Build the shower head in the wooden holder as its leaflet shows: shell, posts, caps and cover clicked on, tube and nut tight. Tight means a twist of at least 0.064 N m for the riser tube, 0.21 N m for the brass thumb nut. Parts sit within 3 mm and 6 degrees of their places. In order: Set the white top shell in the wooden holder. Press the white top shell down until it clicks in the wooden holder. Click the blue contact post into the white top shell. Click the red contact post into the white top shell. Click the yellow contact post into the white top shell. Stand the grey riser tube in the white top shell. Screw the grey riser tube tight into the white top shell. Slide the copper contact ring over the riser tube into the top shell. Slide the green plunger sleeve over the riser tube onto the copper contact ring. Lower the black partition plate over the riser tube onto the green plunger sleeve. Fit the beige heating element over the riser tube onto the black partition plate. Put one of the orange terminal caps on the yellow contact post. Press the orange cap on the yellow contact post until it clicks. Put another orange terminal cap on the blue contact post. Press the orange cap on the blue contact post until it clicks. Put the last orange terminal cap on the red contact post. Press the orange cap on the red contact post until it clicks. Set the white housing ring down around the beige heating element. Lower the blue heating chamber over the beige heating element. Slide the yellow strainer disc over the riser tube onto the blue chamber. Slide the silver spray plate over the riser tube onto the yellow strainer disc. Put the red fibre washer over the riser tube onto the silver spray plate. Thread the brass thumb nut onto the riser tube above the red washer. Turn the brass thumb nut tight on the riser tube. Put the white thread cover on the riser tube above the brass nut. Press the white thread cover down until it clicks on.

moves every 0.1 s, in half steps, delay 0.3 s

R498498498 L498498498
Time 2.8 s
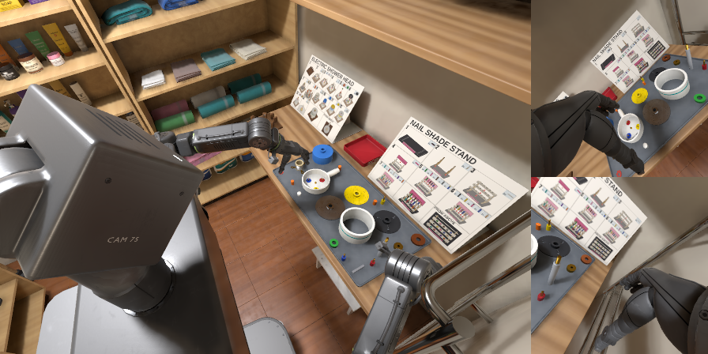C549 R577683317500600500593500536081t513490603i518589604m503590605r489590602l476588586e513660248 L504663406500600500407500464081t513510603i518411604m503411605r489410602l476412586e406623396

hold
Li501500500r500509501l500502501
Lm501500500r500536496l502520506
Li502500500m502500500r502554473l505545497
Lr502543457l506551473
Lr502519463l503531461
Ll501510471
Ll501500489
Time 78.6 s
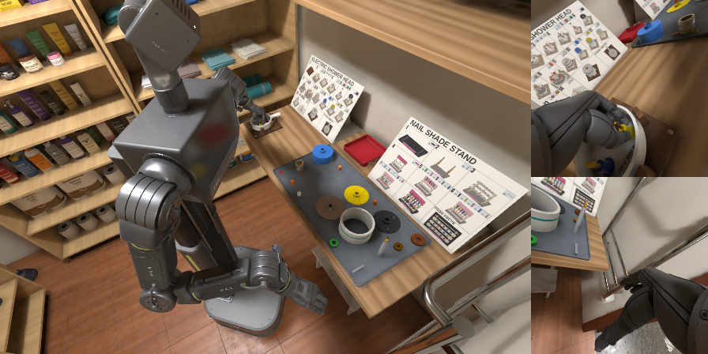C549 R504696310500600500596500473081t513490603i518589604m503590605r489590602l476588586e409671311 L466719542499599487400499497007t513472605i520453605m505452606r492465549l482466544e428644485

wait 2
Lt500485495i498507497m500508496
L500500498t502477491i498511496m499512494
Lt502474489i497512495m499513493
Lt503474489m499514493r500499499l500499499
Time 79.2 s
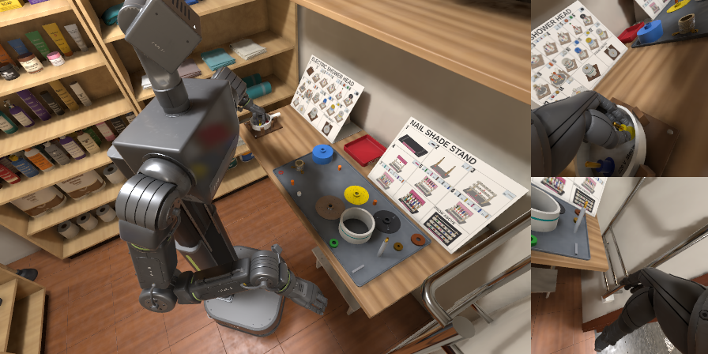C549 R504696310500600500596500473081t513490603i518589604m503590605r489590602l476588586e409671311 L466719542499599487400499497007t512473605i520454605m505452606r492465549l482466544e428644485

L500506498m501514492
L500514498t502476490i498512494m502514492
L502520498
L502524498
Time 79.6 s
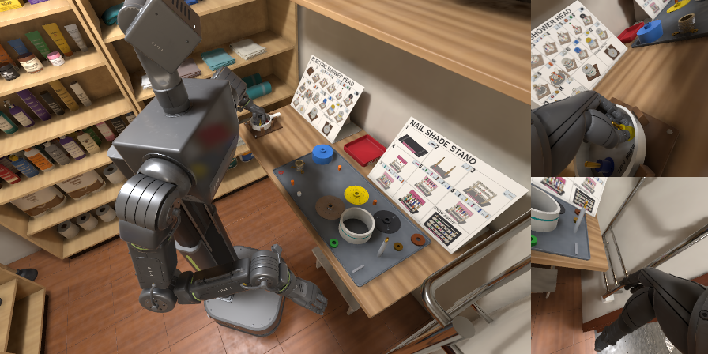C549 R504696310500600500596500473081t513490603i518589604m503590605r489590602l476588586e409671311 L466719541499599487400499497003t512470604i519455605m501454605r492464548l481465544e428644485

L500522498
Lt502475489i498511495m501512494r499500499
L500514498
L501506496
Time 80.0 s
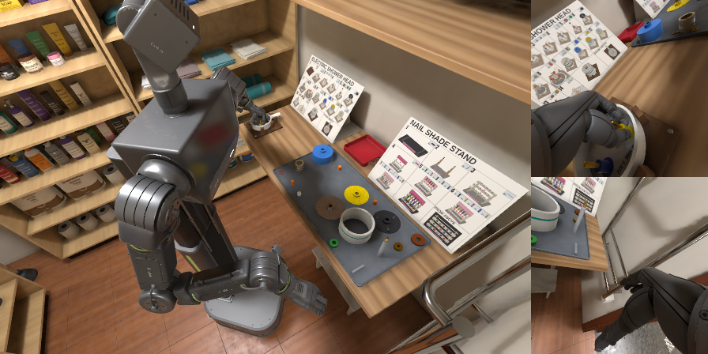C549 R503696310500600500596500473081t513490603i518589604m503590605r489590602l476588586e409670311 L466720542500599487400499497004t514471604i519454605m503454605r492464548l481465543e430644486

L501500496
L501494496
L501494496
hold
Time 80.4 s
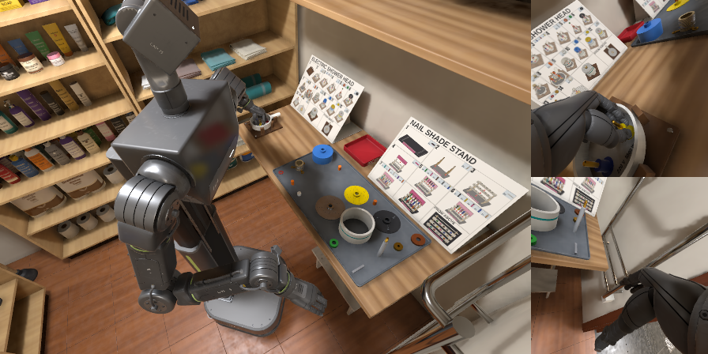C549 R503696310500600500596500473081t513490603i518589604m503590605r489590602l476588586e409671311 L466720542499599487400499497005t515471605i520455605m505453606r491464547l481465543e429644485

hold
hold
L503494496
L503492496
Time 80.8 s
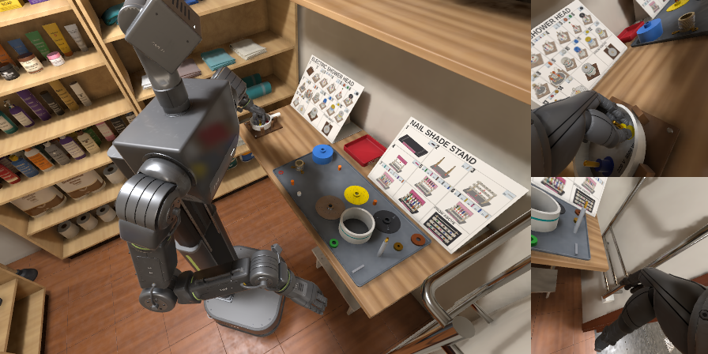C549 R504696311500600500596500473081t513490603i518589604m503590605r489590602l476588586e409671311 L466720542499599487400499497005t515471605i520455605m506453606r491464547l481465543e428644485

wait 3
Lt500487495i498506498m499507496
Lt500501500i500501500m500501500
Li500499500m500499500
Lt500501500i500498500m501498500
Lt500501500i500497500m500497500
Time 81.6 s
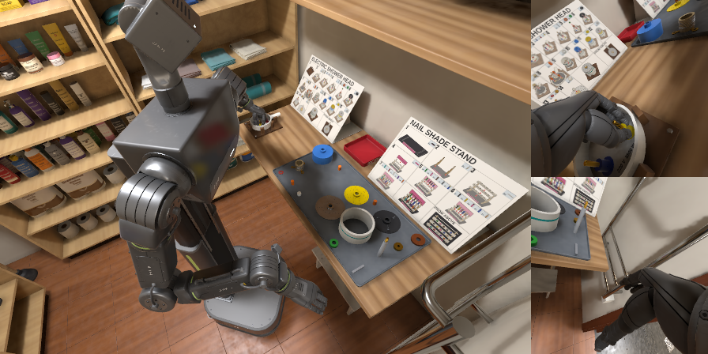C549 R504696311500600500596500473081t513490603i518589604m503590605r489590602l476588586e409671311 L466719542499599487400499497006t515471605i520454605m505452606r491464547l481465543e428644485

Lt500501500i500497500m500497500
Lt499505499i500494500m500493499r500500502l501501502
Lt499504499i500494500m500495499r500501503l500501503
Lt498502499r501503504l501502504
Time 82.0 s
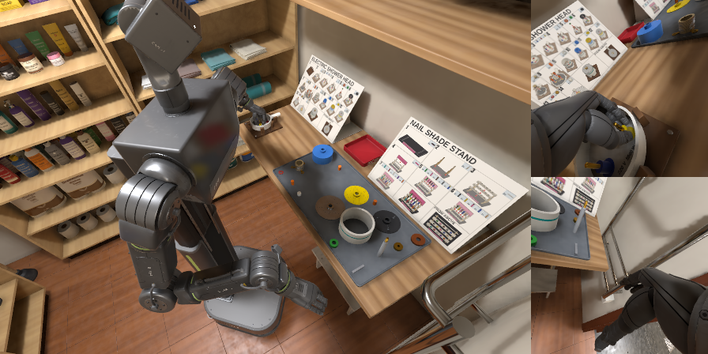C549 R504696310500600500596500473081t513490603i518589604m503590605r489590602l476588586e409671311 L467719541499599487400499497011t515474605i521452605m506450606r491464547l481465543e428644485

Lt499499500r500501505l500500503
L498486498i499499500l501501504
L498466498r500499503l501501502
L512442490500502500500r500500502l501501502
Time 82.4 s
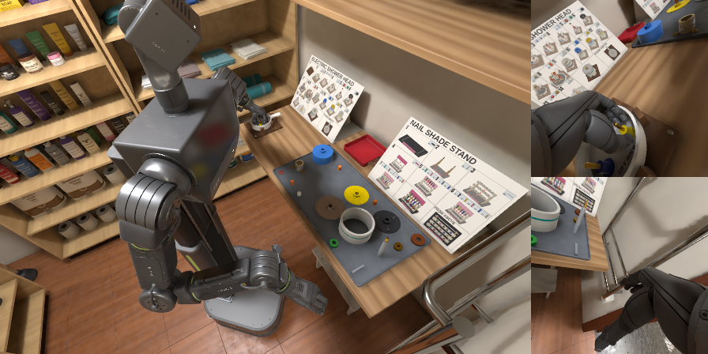C549 R504696310500600500596500473081t513490603i518589604m503590605r489590602l476588586e409671311 L467719542499599487400499497020t514478604i521446605m506444605r491466550l482466546e428644485

L536422475500506500500t499500500l500500501
L570418455502512500500
L602428431502518498500r500500501e475492490
L628442411502522498500t500502500i500498500m500498500e495506493
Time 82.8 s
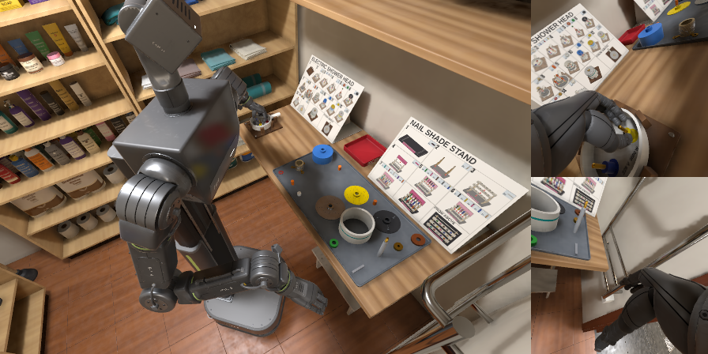C549 R504696310500600500596500473081t513490603i518589604m503590605r489590602l476588586e409671311 L468713541499599487400498498020t513477604i520445605m506444605r492466555l482467550e422641484

L639454401500524498500
L643460393500526498500t500502500
L639464389500526498500
L636468382502526498500
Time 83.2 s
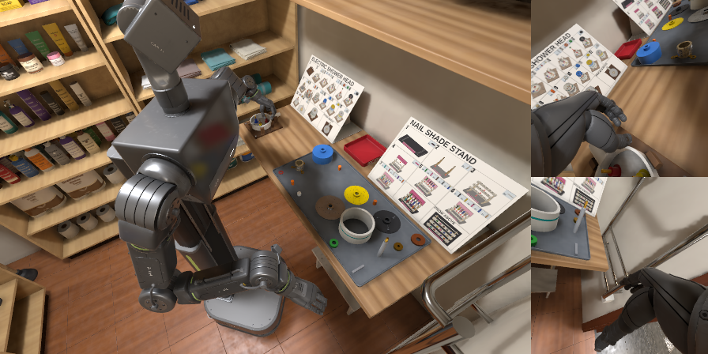C549 R503696310500600500596500473081t513490603i518589604m503590605r489590602l476588586e409671311 L481702532497599489400498506020t512477604i520444605m506444605r492466555l482467550e419640483

L633472380503528496500
L630474373503528496500
L624476370501528496500
L619476365500528498500
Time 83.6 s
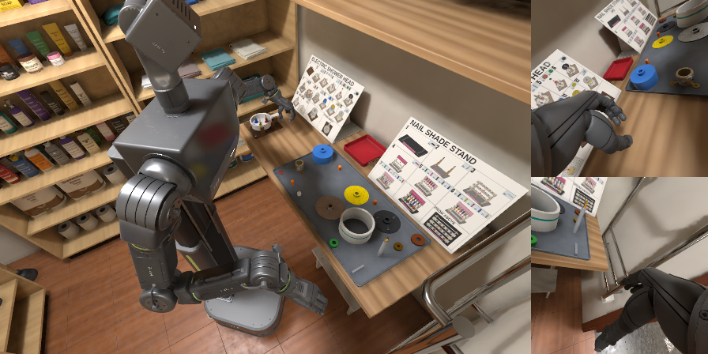C549 R504696310500600500596500473081t513490603i518589604m503590605r489590602l476588586e409671311 L507696512496599491403498523024t512479604i520443605m506442606r492466556l482467550e426642486

L614478360500528498500
L608478355503528496500
L603480352503528496500
L595480349503530496500
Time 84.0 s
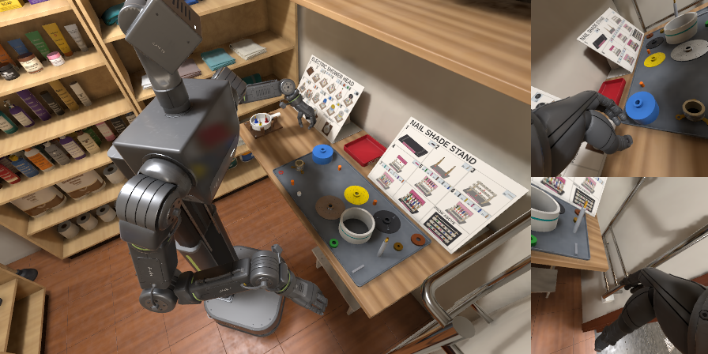C549 R504696310500600500596500473081t513490603i518589604m503590605r489590602l476588586e409671311 L526693493495600492407499536024t512479604i520443605m506442606r492466556l482467550e436643489

L590482346501530496500
L584482343501530496500
L578484340501528496500
L571486337503528496500
